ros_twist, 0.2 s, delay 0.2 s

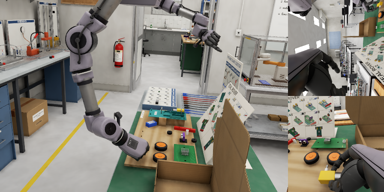R 50 -207 56, 4 64 -77, 98 -16 -8, 9, tips 14 30 124, 22 63 125, 5 45 63, -12 42 56, -28 39 51. L 397 311 430, 75 -44 -50, 33 90 -30, 23, tips 15 -20 124, 23 -73 126, 5 -43 74, -11 -40 66, -27 -37 59. Base. Camera 144 -1116 597, -9 95 -31, 99 12 6

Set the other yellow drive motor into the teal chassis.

right_twist: {linear: {x: 0.033, y: -0.046, z: 0.052}, angular: {x: -0.14, y: -0.52, z: -0.44}}
right_gripper: {position: 0.000}
right_thumb: {thumb_x: 0.000, thumb_y: 0.000, thumb_z: 0.000}
right_index: {index_x: 0.000, index_y: 0.000, index_z: 0.000}
right_middle: {middle_x: 0.000, middle_y: 0.000, middle_z: 0.000}
right_ring: {ring_x: 0.000, ring_y: 0.000, ring_z: 0.000}
right_little: {little_x: 0.000, little_y: 0.000, little_z: 0.000}
left_twist: {linear: {x: 0.000, y: 0.000, z: 0.000}, angular: {x: 0.00, y: 0.00, z: 0.00}}
left_gripper: {position: 0.022}
left_thumb: {thumb_x: 0.000, thumb_y: 0.000, thumb_z: 0.000}
left_index: {index_x: 0.000, index_y: 0.000, index_z: 0.000}
left_middle: {middle_x: 0.000, middle_y: 0.000, middle_z: 0.000}
left_ring: {ring_x: 0.000, ring_y: 0.000, ring_z: 0.000}
left_little: {little_x: 0.000, little_y: 0.000, little_z: 0.000}
cmd_vel: {linear: {x: 0.000, y: 0.000}, angular: {z: 0.00}}
